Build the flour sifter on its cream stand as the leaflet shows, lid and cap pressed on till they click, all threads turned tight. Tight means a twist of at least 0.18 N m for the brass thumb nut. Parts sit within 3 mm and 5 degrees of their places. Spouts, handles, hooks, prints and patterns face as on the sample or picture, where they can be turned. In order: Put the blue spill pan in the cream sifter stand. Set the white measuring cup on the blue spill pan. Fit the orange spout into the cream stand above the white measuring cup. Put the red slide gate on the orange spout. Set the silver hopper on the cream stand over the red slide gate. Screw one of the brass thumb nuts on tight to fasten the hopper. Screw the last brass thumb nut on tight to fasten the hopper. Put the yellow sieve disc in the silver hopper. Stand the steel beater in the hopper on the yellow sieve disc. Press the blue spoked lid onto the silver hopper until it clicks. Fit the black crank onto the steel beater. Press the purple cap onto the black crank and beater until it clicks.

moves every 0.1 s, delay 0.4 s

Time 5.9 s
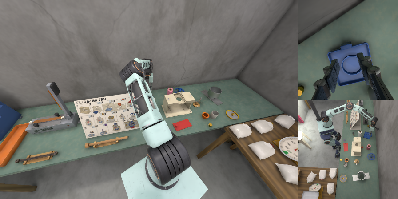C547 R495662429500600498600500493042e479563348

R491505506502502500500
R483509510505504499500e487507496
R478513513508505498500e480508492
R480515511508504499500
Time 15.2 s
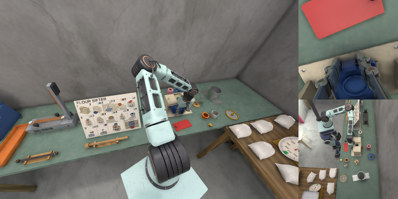C547 R565673374499600508402500479037e492558350

R533488483482468490500
R539490487483466487500
R543492490484466485540
R545493491487466483540e487518502
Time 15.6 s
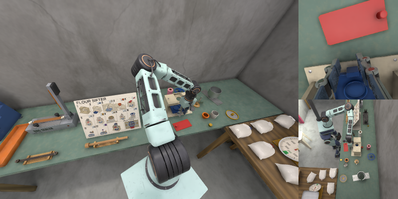C547 R569668367501600499407501464037e492557350

R544494493489467482540
R545492495492466480537
R543491500495466480500
R535491504497472482500
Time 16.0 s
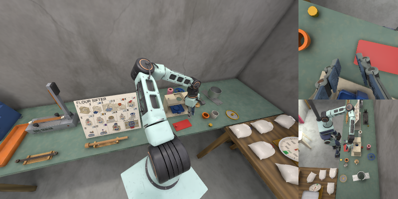C547 R585664361525595480436500423038e490563352

R527492505499479486500
R524493504500481488500e563437482
R525494505501481487500e582439476
R525496513503479487500e580462478
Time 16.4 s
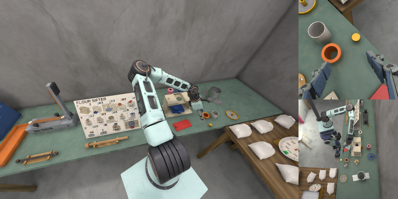C547 R605660359558581490482500402084e487563351

R521501512503484490500e558488488
R514507509503491495500e534502497
R508507504
hold
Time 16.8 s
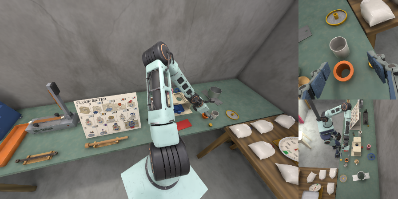C547 R616658361573568509513499401084e510542345

R501501500
hold
hold
R502502500
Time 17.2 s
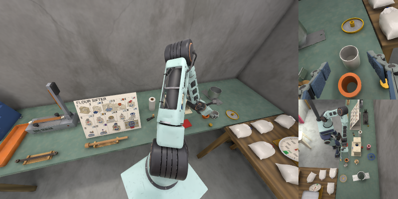C547 R623659365577560523528500404084e527540342

R505506500
R511512502
R516517503
R518521504
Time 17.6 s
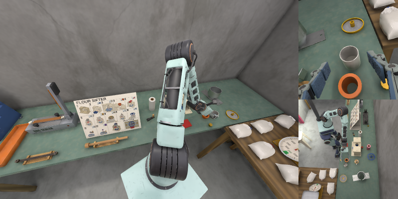C547 R623659365577560523528500404084e527540342

R518521505
R515517505500499500500
R510512503
R505507501
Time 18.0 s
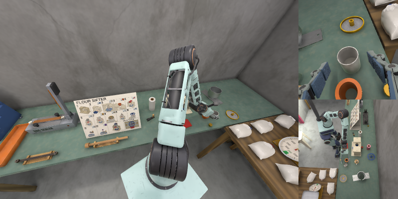C547 R629665366577560522528500404084e532545344

R502503500
hold
R500499500500500500460
R500499500500500500460
